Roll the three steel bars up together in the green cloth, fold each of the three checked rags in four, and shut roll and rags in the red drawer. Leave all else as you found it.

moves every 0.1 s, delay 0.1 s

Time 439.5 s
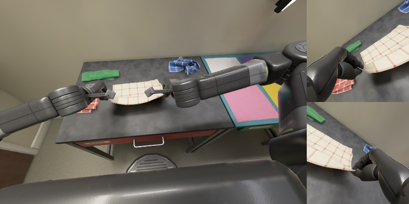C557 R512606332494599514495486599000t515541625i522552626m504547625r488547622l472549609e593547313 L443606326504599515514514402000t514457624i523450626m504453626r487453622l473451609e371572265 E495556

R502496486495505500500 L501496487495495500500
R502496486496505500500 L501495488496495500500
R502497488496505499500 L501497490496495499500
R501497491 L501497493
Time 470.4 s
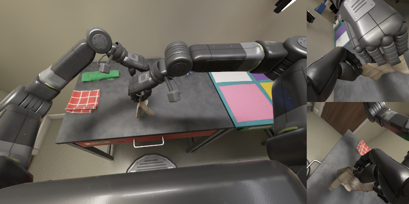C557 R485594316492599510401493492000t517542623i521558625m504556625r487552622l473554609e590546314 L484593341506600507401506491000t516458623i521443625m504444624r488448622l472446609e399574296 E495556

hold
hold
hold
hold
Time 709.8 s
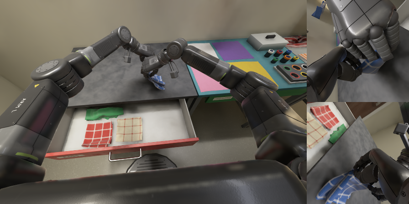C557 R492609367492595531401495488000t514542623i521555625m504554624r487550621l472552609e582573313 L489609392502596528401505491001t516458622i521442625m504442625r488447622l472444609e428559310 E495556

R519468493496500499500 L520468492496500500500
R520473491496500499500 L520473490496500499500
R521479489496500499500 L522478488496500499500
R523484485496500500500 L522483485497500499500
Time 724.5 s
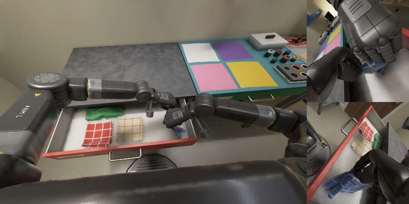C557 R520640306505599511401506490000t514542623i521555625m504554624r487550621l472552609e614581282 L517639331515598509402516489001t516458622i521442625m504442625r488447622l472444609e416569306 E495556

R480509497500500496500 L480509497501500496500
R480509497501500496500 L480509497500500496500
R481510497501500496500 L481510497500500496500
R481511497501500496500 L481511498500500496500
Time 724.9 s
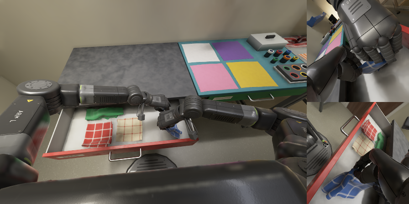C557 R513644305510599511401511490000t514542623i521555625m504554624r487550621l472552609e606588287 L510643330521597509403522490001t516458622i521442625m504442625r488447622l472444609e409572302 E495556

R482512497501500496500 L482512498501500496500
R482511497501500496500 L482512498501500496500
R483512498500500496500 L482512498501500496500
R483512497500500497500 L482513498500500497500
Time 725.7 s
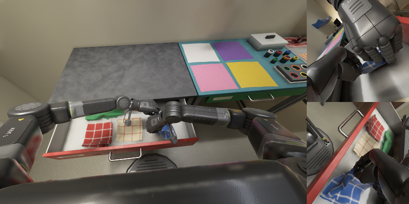C557 R500653304520597512403521490000t514542623i521555625m504554624r487550621l472552609e591598293 L497653329530595510405531490001t516458622i521442625m504442625r488447622l472444609e398585289 E495556

R485514498500500498500 L484514498
R485514498500500498500 L485514498501500498500
R485514498500500498500 L485515498501500498500
R485514498501500498500 L485515497501500498500
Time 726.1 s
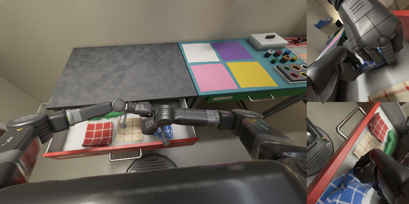C557 R495659304523597513403524490000t514542623i521555625m504554624r487550621l472552609e584601294 L492658329533594510406534490001t516458622i521442625m504442625r488447622l472444609e396592282 E495556

R486513498501500498500 L486514498500500498500
R488512498500500498500 L488512499500500498500e499508490
R491510498 L491510499
R493507498 L494507499
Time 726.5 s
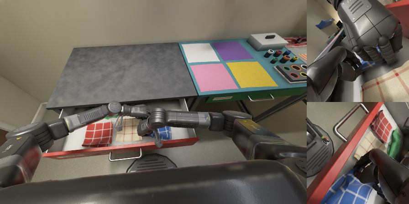C557 R490664303526596513404527490000t514542623i521555625m504554624r487550621l472552609e577604294 L487664328536593511408537490001t516458622i521442625m504442625r488447622l472444609e395597276 E495556

R496504499
R499501499
L500499500
hold
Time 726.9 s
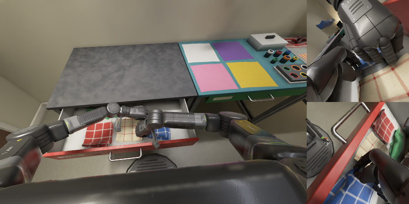C557 R488667303526596513404527490000t514542623i521555625m504554624r487550621l472552609e575606294 L485666328536593511408537490001t516458622i521442625m504442625r488447622l472444609e395598275 E495556

hold
hold
hold
R502500500 L502500500
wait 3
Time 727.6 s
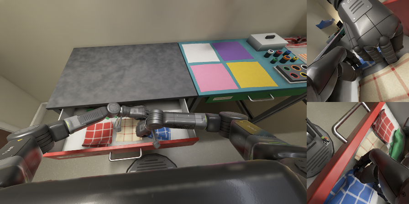C557 R488667303526596513404527490000t514542623i521555625m504554624r487550621l472552609e575606294 L485666328536593511408537490001t516458622i521442625m504442625r488447622l472444609e395598275 E495556

Ri500492497
Rt502503498i500497498m500502500r500505501l499504500 Lt500498499i500502499m501500499r500496500l500497500
Rt501492501i500506500m500509501r500512501l499509500 Lt499509501i500495500m500494500r500491500l500490500
Rt501484502i500513500m500514502r500515501l500517500 Lt499517502i500490500m500490500r500487500l500486500
Rt500483502i500514500m500512501r501511500l500512500 Lt499518502i500489501m500490501r500491500
Rt500489501i500509500r500509499l500508500 Lt500511501r500492500l500493500
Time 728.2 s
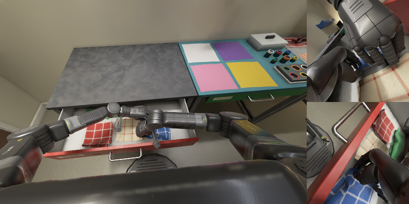C557 R488667303526596513404527490011t515535623i521561625m504562625r487560622l471561610e575606294 L485666328536593511408537490012t515465623i521438625m504437625r488439622l472436609e395598275 E495556

Ri500503500l501505500 Li500498500m500498500
Rt500499500r500504500
hold
hold
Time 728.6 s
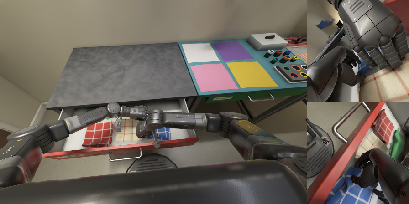C557 R488667303526596513404527490030t515525624i521569625m504569625r487569621l472571610e575606294 L485666328536593511408537490029t515475624i521431625m504431625r488431622l472429609e395598275 E495556

hold
R499495499500500501500 L499495499500500501500
R497491499500500503500 L497491499500500503500
R497485500500500506500 L496485499500500505500
R498483500500500507500 L497483499499500507500
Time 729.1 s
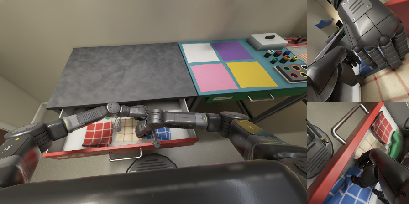C557 R487665303524596513404525490030t515524624i521569625m504569625r488569622l473571610e575605294 L485664328534593511407535490029t515476624i521432625m504431625r487431622l472429609e394596276 E495556

R499481499499500508500 L500480499499500509500
R501480499499500509500 L502479500499500509500
R502480500499500509500 L502479500499500509500
R503480500499500509500e517492499 L502480500499500509500e501467522
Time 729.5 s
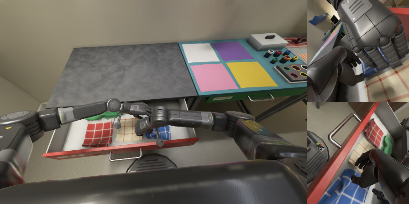C557 R487658303513598512402514490030t515524624i521569625m504569625r488569622l473571610e580604293 L484658328524597510404525490029t515476624i521432625m504431625r487431622l472429609e391586283 E495556

R503484500499500507500e514493500 L502483499499500507500e503472519
R503488500500500505500e511494500 L502488499499500505500e503480513
L502494499e502491506
R500497499500500501500 L501496500e501497503
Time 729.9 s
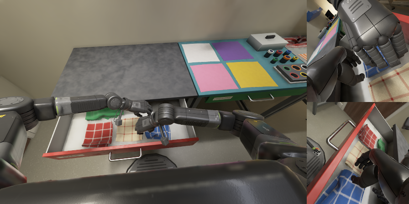C557 R487653303505599511401506490030t515524624i521569625m504569625r488569622l473571610e585601293 L484652328515598509402516489029t515476624i521432625m504431625r487431622l472429609e391576289 E495556

Le501500501
hold
hold
R501489499500500501500 L500489499500500501500
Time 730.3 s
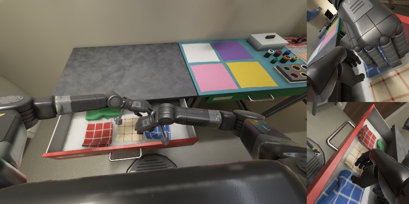C557 R487652303504599511401505490030t515524624i521569625m504569625r488569622l473571610e586601293 L484652328515598508402516489029t515476624i521432625m504431625r487431622l472429609e392575290 E495556

R501478499499500502500 L499477498500500502500
R503464500499501503500 L497463498499500504500
R506459501499502503500 L495460498498499504500
R508458501499502503500 L493460499498498504500
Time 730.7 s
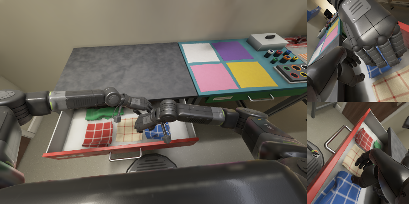C557 R488644303502599510401503490030t515524624i521569625m504569625r488569622l473571610e587599294 L483643327512599508401513489029t515476624i521432625m504431625r488431622l472429609e390570291 E495556

R510463501499504503500 L491466498499496503500
R514469502498507503500 L488473498499491502500
R520473504498512503500 L484478499499486500500e484482489
R527476507499514502500 L480481499499483499500
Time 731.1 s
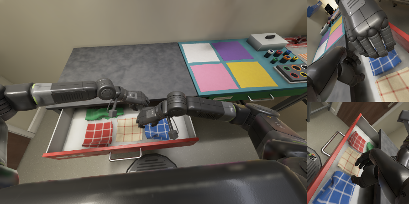C557 R492630304498600508400498497030t515524624i521569625m504569625r488569622l473571610e592594295 L479631327508599507402509481029t515476624i521432625m504431625r488431622l472429609e386561290 E495556

R533478508499515502500 L477483499500483499500
R536481510499514503500 L475486498499483499500
R538483512499515503500 L474489499499482499500
R537485513499515503500 L475492499499482499500
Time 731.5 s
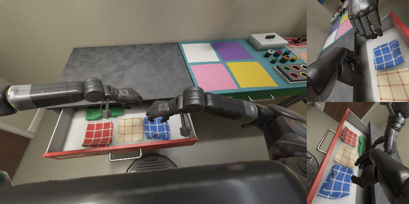C557 R504622307496600507401495516030t515524624i521569625m504569625r488569622l473571610e604589290 L470625327508599508409511460029t515476624i521432625m504431625r488431622l472429609e379557283 E495556

R534487514499515503500 L477495499500482499500
R532489515499515503500 L478497500500483499500
R531490517499515502500 L478498500500483498500
R531490518500516503500 L478498501500483498500
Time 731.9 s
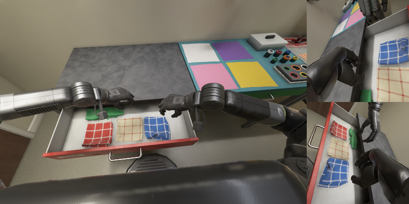C557 R516618313493600507407491535030t515524624i521569625m504569625r488569622l473571610e616581281 L461623327507599509421512440029t515476624i521432625m504431625r488431622l472429609e372558274 E495556

R530490519500516503500 L479498500501482498500
R530492520500516503500 L480499501501482498500
R529493521499515503500 L481499501501483498500
R527494521499515503500 L481499501500483498500
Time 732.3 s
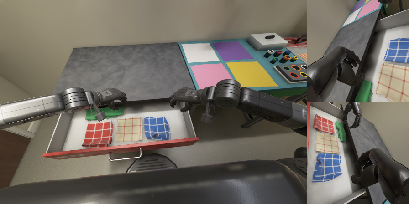C556 R528614321491599509417488554030t515524624i521569625m504569625r488569622l473571610e623573273 L454623328508599512437514423029t515476624i521432625m504431625r488431622l472429609e368561266 E495556

R525495520500515502500 L483499500500483498500
R524495520501516502500 L484500500501483499500
R522496519501517501500 L485501499502483499500
R521497519501517501500 L485501499503482499500e498504492
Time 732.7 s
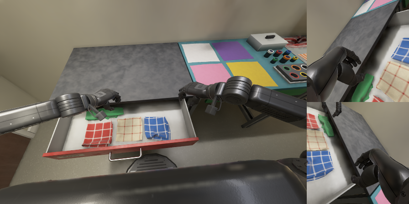C556 R537613328489599510429485569030t515524624i521569625m504569625r488569622l473571610e627568268 L447623328507599515456516412029t515476624i521432625m504431625r488431622l472429609e366563260 E495556

R519497518501516501500 L486501498503483499500
R517498517502515501500 L488502498502484500500
R514498514502514500500 L490502498501486500500
R511499511501511500500 L493502499501488500500
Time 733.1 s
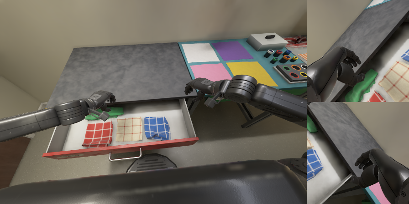C556 R544612335491599514445483582030t515524624i521569625m504569625r488569622l473571610e628566266 L442624327505598519476520405029t515476624i521432625m504431625r488431622l472429609e366565257 E495556

R507499509501508500500 L494501499501491499500
R504500505500505500500
hold
R500499500
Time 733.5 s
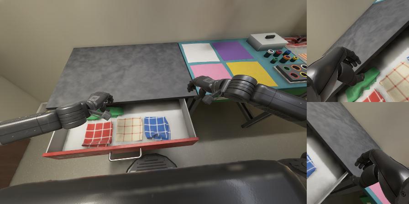C557 R547612338492598515454483587030t515524624i521569625m504569625r488569622l473571610e628567266 L440624327503598521486521403029t515476624i521432625m504431625r488431622l472429609e366566257 E495556

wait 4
R499500500 L499500500
hold
hold
L500500500
hold
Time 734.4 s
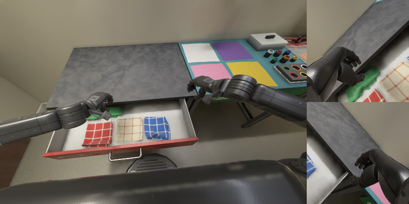C556 R546612338492599515454483587030t515524624i521569625m504569625r488569622l473571610e628567266 L440624327503598521486521403029t515476624i521432625m504431625r488431622l472429609e366566257 E495556

hold
B496498500
B486493500
B472486500
L502497496501500501500 B459479500
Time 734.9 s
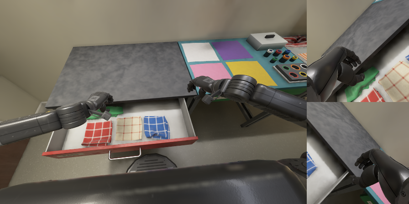C557 R547612337492599515454484587030t515524624i521569625m504569625r488569622l473571610e628567265 L440625326504598520486520403029t515476624i521432625m504431625r488431622l472429609e366566256 E495556

B450475500
B448474500
B452476500
B461480500
